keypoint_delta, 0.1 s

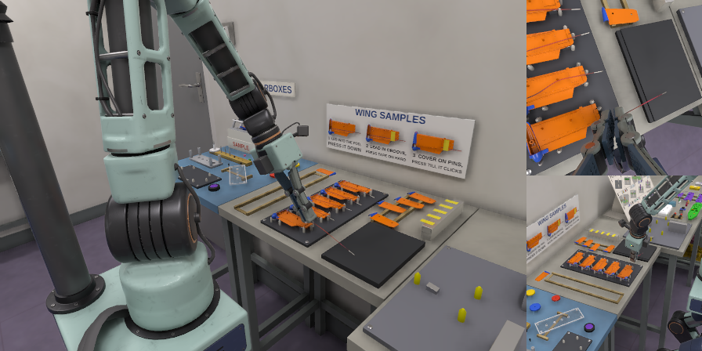R 71 368 657, 40 91 -15, 54 -36 -76, 3. Base. Camera 423, -3 38 92, 100 7 0

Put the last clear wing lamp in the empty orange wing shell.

R485501526484506521481514527 B500500500
